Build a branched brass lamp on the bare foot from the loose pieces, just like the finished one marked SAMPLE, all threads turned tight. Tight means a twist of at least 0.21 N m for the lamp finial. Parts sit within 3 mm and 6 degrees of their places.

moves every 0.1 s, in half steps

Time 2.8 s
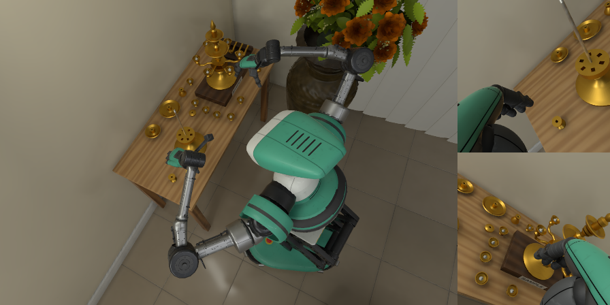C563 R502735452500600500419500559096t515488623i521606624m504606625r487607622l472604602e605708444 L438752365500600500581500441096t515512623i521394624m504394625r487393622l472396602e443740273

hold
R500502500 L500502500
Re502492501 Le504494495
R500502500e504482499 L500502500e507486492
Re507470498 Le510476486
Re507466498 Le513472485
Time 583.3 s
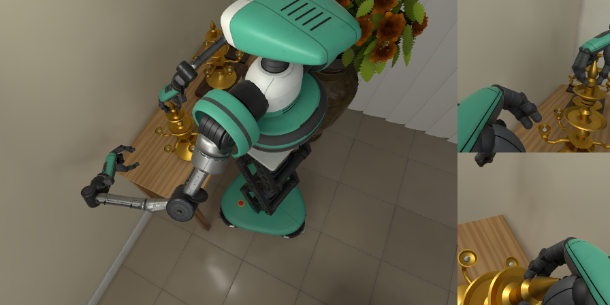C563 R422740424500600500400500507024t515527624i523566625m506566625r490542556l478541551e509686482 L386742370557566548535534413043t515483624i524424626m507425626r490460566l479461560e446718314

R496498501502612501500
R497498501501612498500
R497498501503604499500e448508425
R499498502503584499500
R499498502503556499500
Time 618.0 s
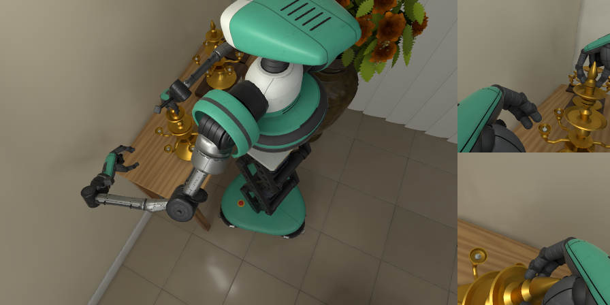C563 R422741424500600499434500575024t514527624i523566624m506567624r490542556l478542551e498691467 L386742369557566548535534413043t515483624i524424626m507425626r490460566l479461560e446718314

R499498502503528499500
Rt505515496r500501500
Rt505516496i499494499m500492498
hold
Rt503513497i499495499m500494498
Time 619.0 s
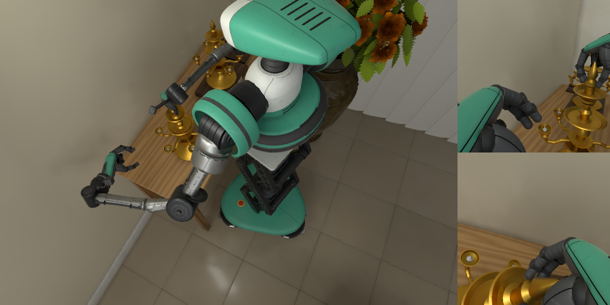C563 R421741424500600500440500580029t515525624i524568624m506569625r490543556l478542551e497690464 L386742369557566548535534413043t515483624i524424626m507425626r490460566l479461560e446718314

R500500500500454500500t500495499i500505500m500505500r500499501l500500501
R499500502498424499500t500494500r500498503l501498503
R501500503498398499500i500503501r500497504l501498505e546476575
R503500503498384499500i500502501r500499506l500499503
R502500501498382499500m500501501r500499504l500499502
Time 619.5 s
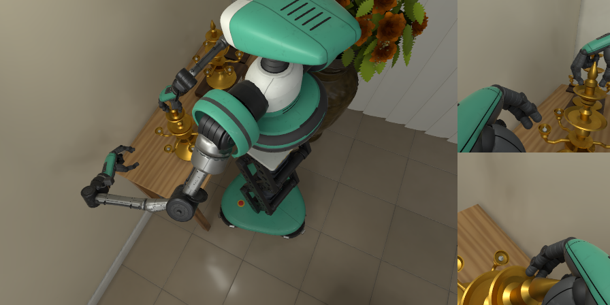C563 R422741424501600501401501515040t514519624i524574625m506574625r490540561l478540555e505686478 L386742370557566548535534413043t515483624i524424626m507425626r490460566l479461560e446718314

R501500498498390499500i500501500l500500502e536468547
R501500498498400499500r500500502e518458531
R501498498498406499500r500500502l500500502
R500498500497410501500r500500502l500500502
R500498500496412501500r500500502
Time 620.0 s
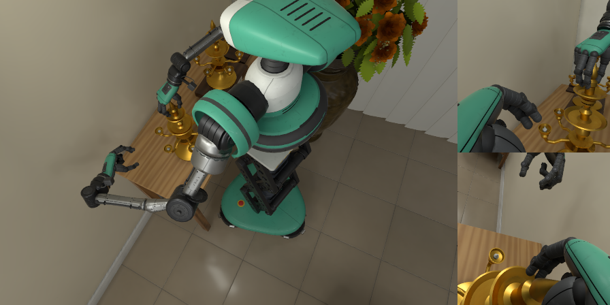C563 R422741424501600502419502442041t515518624i524574625m506575626r490540564l478539558e509680485 L386742369557566548535534413043t515483624i524424626m507425626r490460566l479461560e446718314

R500500500496408499500
R500498500496402499500l501500501
R501498498497404501500
R501498498497418501500
R503500499500444500500
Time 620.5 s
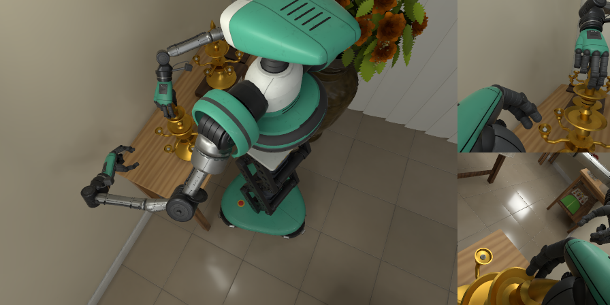C563 R422741424500600500488500401041t515518624i524574625m506574626r490540566l479539559e501685474 L386742369557566548535533413043t515483624i524424626m507425626r490460566l479461560e446718314

R503500499500484500500
R502500501500510500500
R501500503500514500500
hold
hold
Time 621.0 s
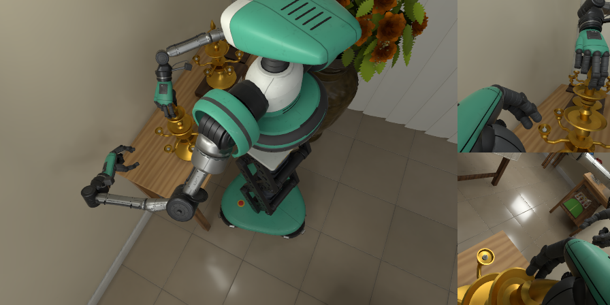C563 R422741424500600500486500401041t515518624i524574625m506575626r490540566l479539559e500686473 L386742370557566548535534413043t515483624i524424626m507425626r490460566l479461560e446718314

hold
Rt500505500i500496500m500495500
Rt500511500i500490500m500489500
Rt500512500i500489500m500488500
Rt501505499i500499500m500499499
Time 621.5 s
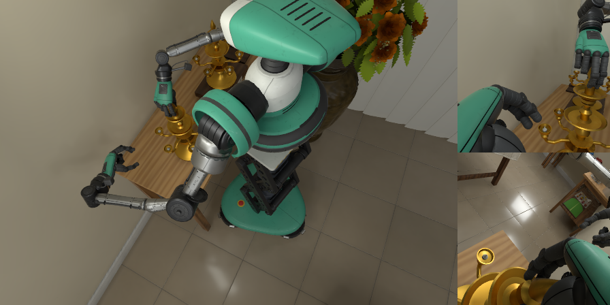C563 R422741424500600500486500401026t514524625i524565625m506565626r490540566l479539559e500686473 L386742370557566548535534413043t515483624i524424626m507425626r490460566l479461560e446718314

Rt502512496i499499498m500498497r500500498l500500498
Rt503522492i499495497m500493495r500500497
R501498498500506500500t503526491i499491497m500490496l500500497e500492506
R501498496500518500500t503527491i499489497m500489496r500500497
R501496496500536500500r500500497l501500498
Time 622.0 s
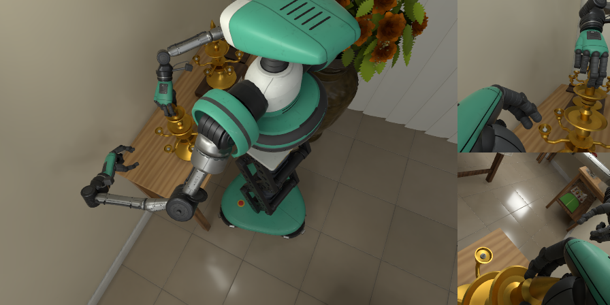C563 R422741424500600500479500402023t514527624i524566624m506565624r490540562l479540556e501685474 L386742370557566548535533413043t515483624i524424626m507425626r490460566l479461560e446718314

R499498496500556500500m499489496l501501498
R499498496500564500500r500500497l501501498
R499496496500556500500l500500498
R499498496500540500500r500500497l500500498e514482521
R499498496499522502500
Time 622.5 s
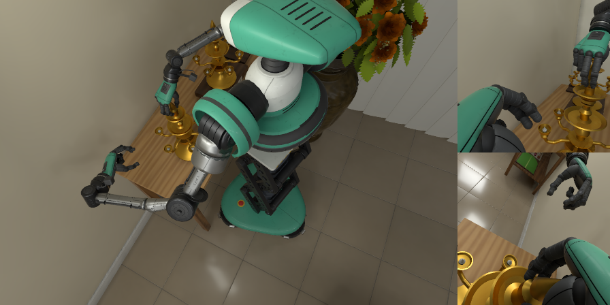C563 R422741424501600500440500420023t512527624i524565624m505565624r491540558l479540553e507683482 L386742370557566548535534413043t515483624i524424626m507425626r490460566l479461560e446718314

hold
Rt507527491r499501499l500501499
hold
hold
R499498497500512500500t508527491r500501499l500501499
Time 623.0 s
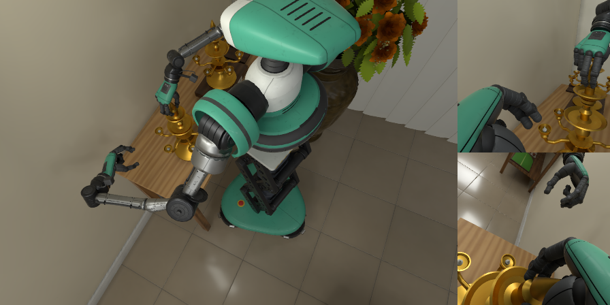C563 R422741424500600500439500421023t512527624i524565624m505565624r490541557l479541552e508682483 L386742370557566548535533413043t515483624i524424626m507425626r490460566l479461560e446718314

R499498497500526500500
R499498497500536500500
R499498497500538500500r500502499
R499498497500528500500
hold
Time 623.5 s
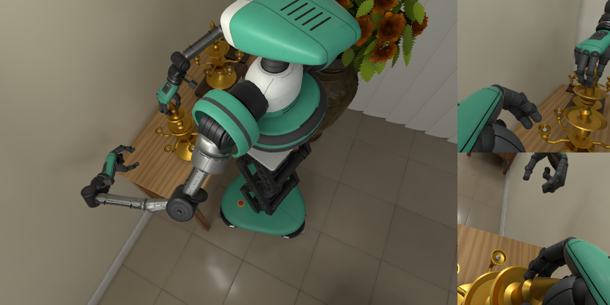C563 R422741424500600500421500439023t513527624i524565624m505565624r490543556l478542551e509679485 L386742370557566548535534413043t515483624i524424626m507425626r490460566l479461560e446718314

hold
hold
R498498499500516500500
R498498499500530500500e497486501
R498498499500538500500t509527490
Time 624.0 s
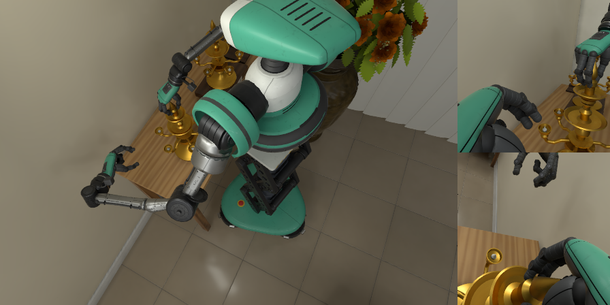C563 R422741424501600500414500450023t512527624i524565624m505565624r490543556l478542551e509678485 L386742369557566548535534413043t515483624i524424626m507425626r490460566l479461560e446718314

R498498499502536501500
R498498499502524501500
R498498499500512500500
hold
hold
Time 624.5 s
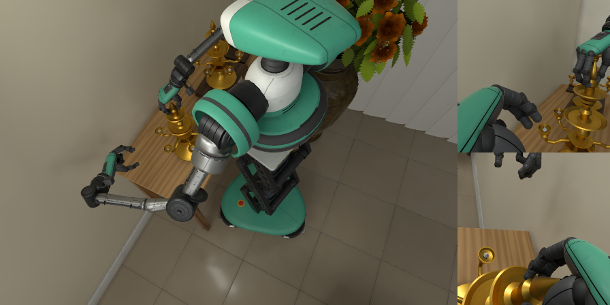C563 R422741424501600500408500462023t512527624i524565624m506566624r490543556l478542551e509678485 L386742370557566548535534413043t515483624i524424626m507425626r490460566l479461560e446718314

R498498499502516501500
R498498499502530501500t511527491
R498498499500538500500
R498496499499538502500
R498496499499526502500
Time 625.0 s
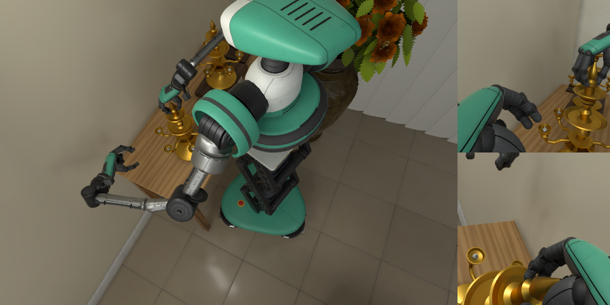C563 R422741424500600500401500485023t512527624i524565624m506566624r490543556l478542551e508679484 L386742369557566548535534413043t515483624i524424626m507425626r490460566l479461560e446718314

hold
hold
R497498501500516500500t512527490i497490497m500488495e490494493
R497498501500532500500
R498498499502540501500
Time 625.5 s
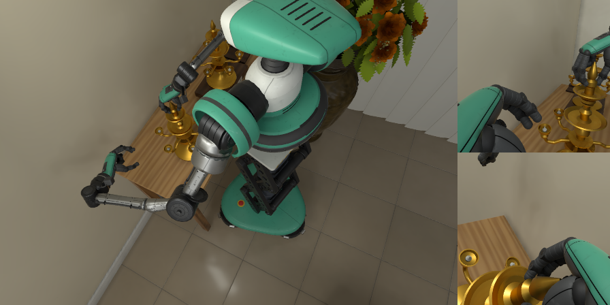C563 R422741424500600500400500499023t512527624i523565624m506566624r490543556l478542551e507679483 L386742369557566548535534413043t515483624i524424626m507425626r490460566l479461560e446718314

R498498499502538501500
R497498501502526501500
R499498504500512500500
hold
hold
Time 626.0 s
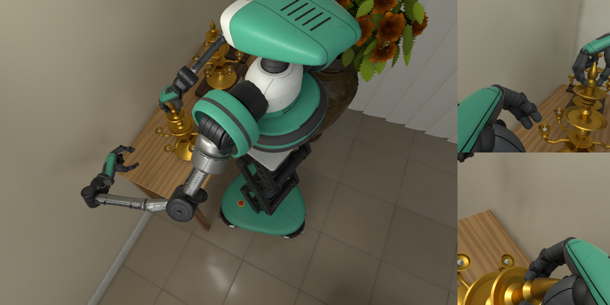C563 R422741423500600500401500513023t515527624i523564624m506567625r490543556l478542551e506681481 L386742369557566548535534413043t515483624i524424626m507425626r490460566l479461560e446718314

R499498504501516498500
R499498504501532498500
R499498504500540500500
R499498504502538501500
R501496504502526501500
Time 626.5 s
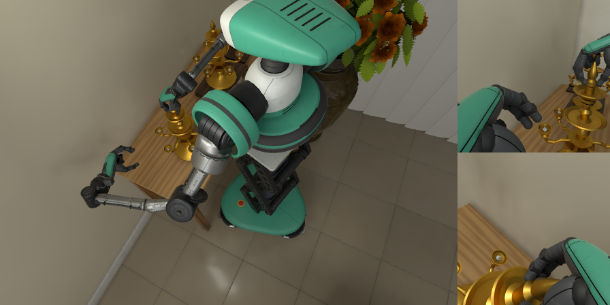C563 R422741423500600500407500536023t514528624i523564624m507567625r490543556l478542551e503682478 L386742369557566548535534413043t515483624i524424626m507425626r490460566l479461560e446718314

hold
R500498506i499492498m499485495
hold
hold
R500498506500518500500e490496491
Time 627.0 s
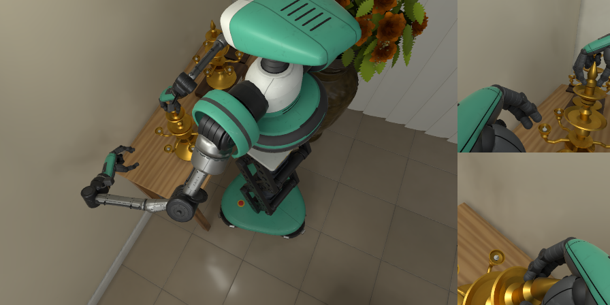C563 R422741423500600500408500538023t514528624i523563624m507568625r490543556l478542551e502683477 L386742369557566548535534413043t515483624i524424626m507425626r490460566l479461560e446718314

R500498506500532500500
R501498504500540500500
R499498504501538498500t512526490m499485493
R501498504501526498500
Rt514526490
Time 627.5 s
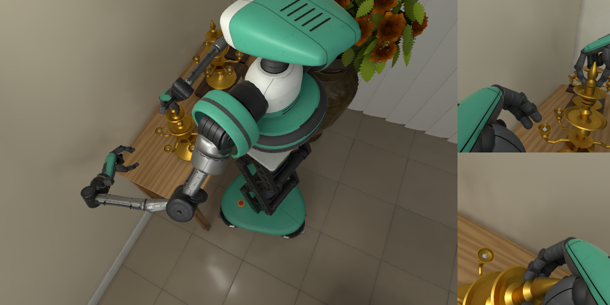C563 R422741423500600500420500560022t512528623i524563624m506567625r490543556l478542551e499684472 L386742369557566548535534413043t515483624i524424626m507425626r490460566l479461560e446718314

hold
hold
R501496504500518500500t515527490m499485494e496514486
R501496504500532500500e492526472
R501498504500540500500
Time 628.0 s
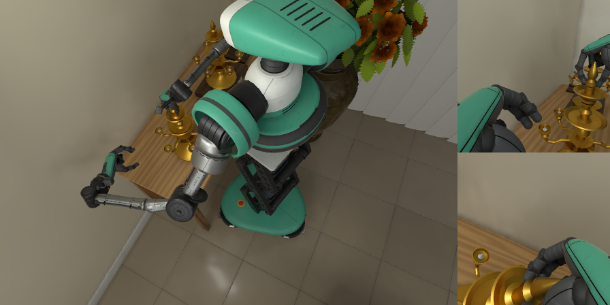C563 R421741424500600500428500570022t512528624i524563624m506567625r490543556l478542551e498687469 L386742369557566548535534413043t515483624i524424626m507425626r490460566l479461560e446718314

R501498504501538498500
R501496504501526498500t516527490i497491497
R503498505t511525491
R506498506t500518494m500483493
R511498505500502500500t489510496i499495498m500488495
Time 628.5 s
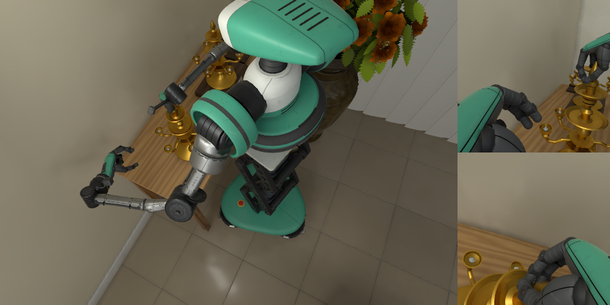C563 R420741424500600500439500579000t529547617i522559623m506564624r490543556l478542551e496688465 L385743369557566548535533413043t515483624i524424626m507425626r490460566l479461560e446717314

R512496502t489507498i499493498m500487495
Rm500487495
Rt491503500i500495499m500488496r500500501
R511498504501496498500t490490504i500504501m500497499r500499502l500500502
R511498504501494498500t488475506i501513502m500508500r500498505l501497505
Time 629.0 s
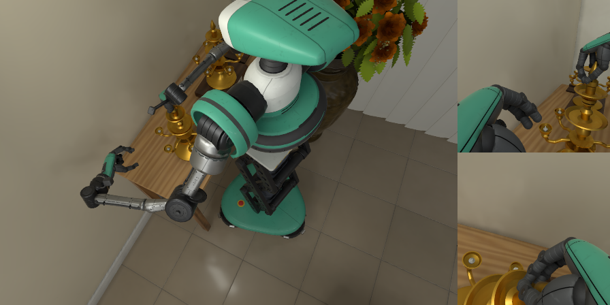C563 R420741424500600500439500579000t529547618i523559624m506564625r490543557l478542551e496688465 L385743369557566548535534413043t515483624i524424626m507425626r490460566l479461560e446717314

R512498502501492498500t487471506i501514501m501511500r500498509l501497507
Rt485468506i501514501m501513500r500498507
R514508502499496497500t483468504i500507500m500506500l500500504
Rt485478500r500500502l500500502
Rt497498500
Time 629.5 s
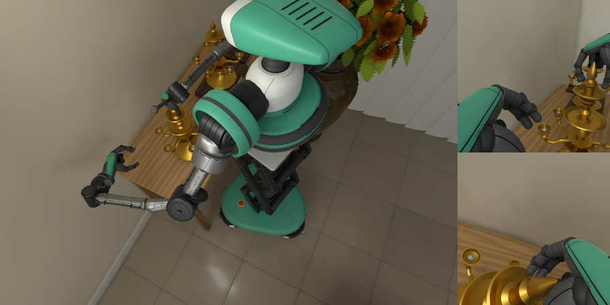C563 R422741425500600500437500577053t510508624i524576625m506576625r490540565l479539559e497688466 L386742370557567548535534413043t515483624i524424626m507425626r490460566l479461560e446717314

R499500497t503507500
hold
R501498498500488500500t503506500
R503498499500470500500
R501500503500444500500
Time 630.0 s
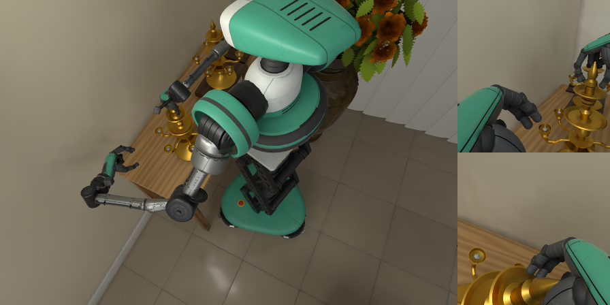C563 R421741424501600500430500571043t515517624i524576625m506576625r490540566l479539560e498688468 L386743369557566548535534413043t515483624i524424626m507425626r490460566l479461560e446717314

R499500502500418500500e537482562
R499500502498402499500
R500500500498396499500e546476562
R503500499498396499500
R503498499497396501500
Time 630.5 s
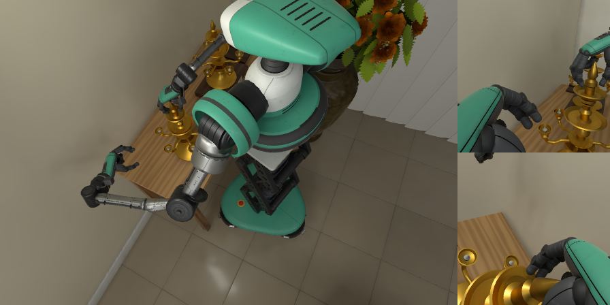C563 R422741424501600501400501490043t515518624i524576625m506576625r490540566l479539560e507683482 L386742370557566548535534413043t515483624i524424626m507425626r490460566l479461560e446718314

R501498498497398501500e516470524
R500498500497404501500
R499498502497414501500
R498498499496428501500
R500498500496446499500
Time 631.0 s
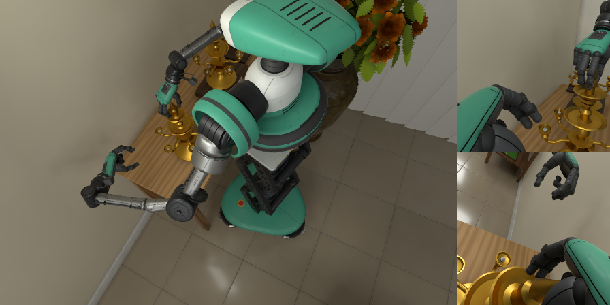C563 R422741424500600500433500426043t515518624i524576625m506576625r490540566l479539560e508680484 L386742369557566548535534413043t515483624i524424626m507425626r490460566l479461560e446718314

R500498500498480499500e495502494
R500498500500508500500
R500500500500516500500
hold
hold
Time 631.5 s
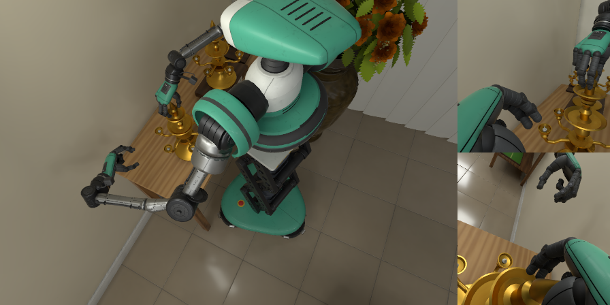C563 R422741424500600500432500427043t515518624i524576625m506576625r490540566l479539560e508680483 L386742369557566548535534413043t515483624i524424626m507425626r490460566l479461560e446718314

hold
R499498502500502500500t500503500i500497500m500497500
R497498503500504500500t500508500i500492500m500491500
Rt500511500i500488500m500488500
R499500502t500511500i500488500m500488500
Rt500501500i500500499m500501500
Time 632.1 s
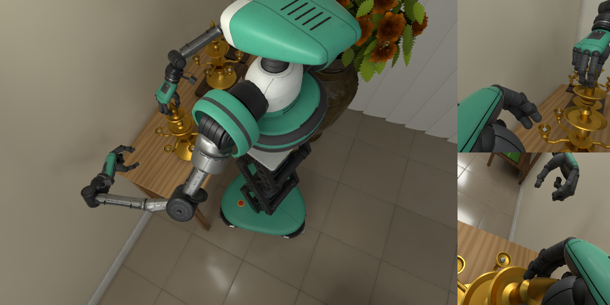C563 R421741424501600500431500428026t515525625i524565626m506566625r490540566l479539560e508680484 L386742369557566548535534413043t515483624i524424626m507425626r490460566l479461560e446718314

Rt501510497i499499499m500498498r500500498l500500499
Rt502522493i498493497m500493496r500500497l500500497
R500500500500502500500t503529489i498488496m500488494l501500497
R498498499500518500500t503527490m500489495r500500497
R498498499502532501500t503529490i499485496m500486495r500500497l501501497
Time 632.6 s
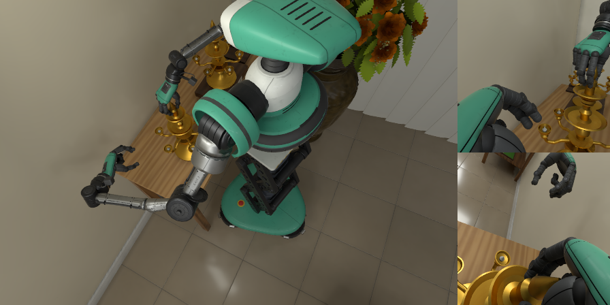C563 R422741424501600500426500433023t514527624i523566624m506566624r490540562l479539557e508680484 L386742370557566548535534413043t515483624i524424626m507425626r490460566l479461560e446718314

R498498499501526503500
Ri498486496r500500497
Rt506529489r500500497l500500498
hold
hold
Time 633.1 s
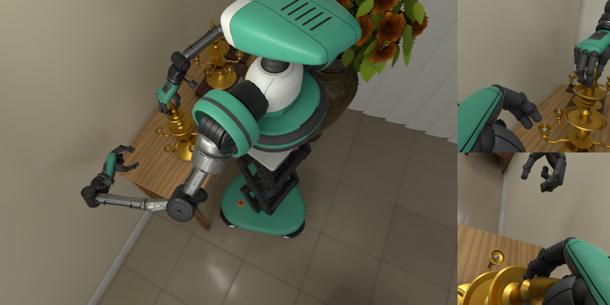C563 R422741424500600500421500439023t512527624i524564625m507565625r491540559l479540553e509678485 L386742369557566548535534413043t515483624i524424626m507425626r490460566l479461560e446718314

R497498501500520500500t507529489r499501498l500501498
R497498501500536500500
R497498501500532500500e497486501
R497498503t511529489m498486494r500501499l500501499
hold
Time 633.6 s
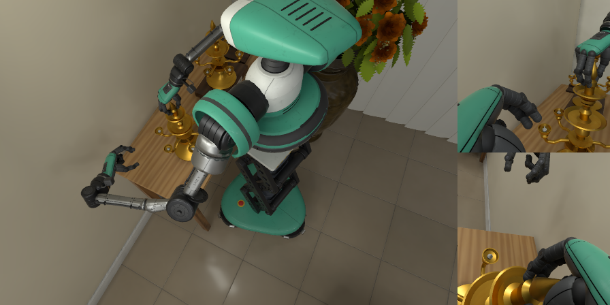C563 R422741424500600500411500454022t509527623i525564625m506565625r490541556l478541551e509676485 L386742369557566548535534413043t515483624i524424626m507425626r490460566l479461560e446718314

Rt514529489r500502499
hold
R497498503500512500500
R497498503500532500500
R497498503502536501500t514529489m500487495
R497498501502524501500
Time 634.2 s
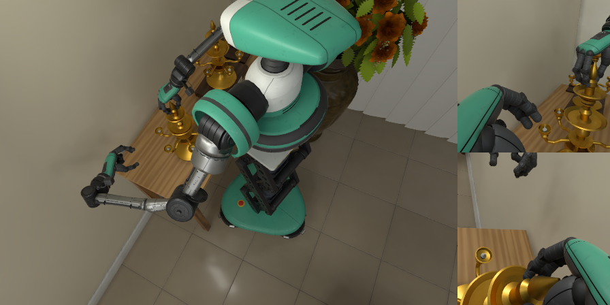C563 R421741425500600500406500467021t510528623i525564625m506564624r490543556l478542551e509677485 L386742369557566548535534413043t515483624i524424626m507425626r490460566l479461560e446718314

Rt515529489i497486495
hold
hold
R501498498501520498500t516529489i496485495
R501498498500536500500
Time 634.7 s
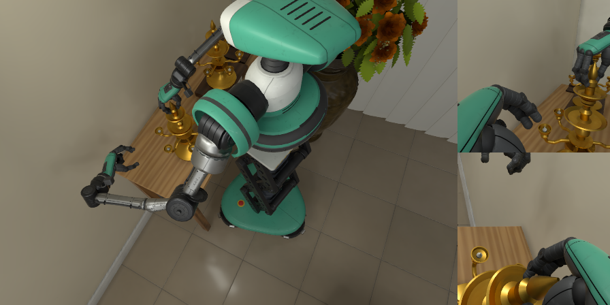C563 R421741425500600500404500471021t511528624i525565625m506563624r490543556l478542551e509677485 L386742370557566548535533413043t515483624i524424626m507425626r490460566l479461560e446718314

R501498498500532500500
R501498496500516500500t517530488i497484494m499491496
hold
hold
R501498496500522500500t519529488i496483494m500492497
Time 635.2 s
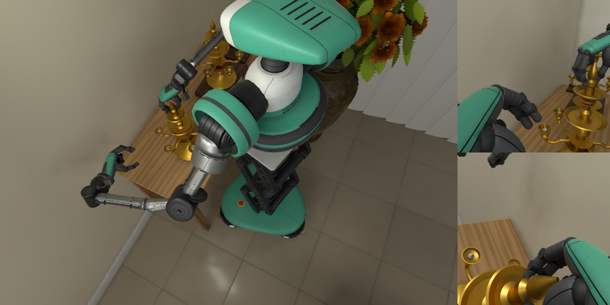C563 R421741425500600500401500487019t510529623i525565625m505561624r490543556l478542551e508678484 L386742370557566548535533413043t515483624i524424626m507425626r490460566l479461560e446718314

R501498496500538500500e487502488
R501498496500532500500
R501496490500514500500t518528488m500496498
Ri498481493m501499499
hold
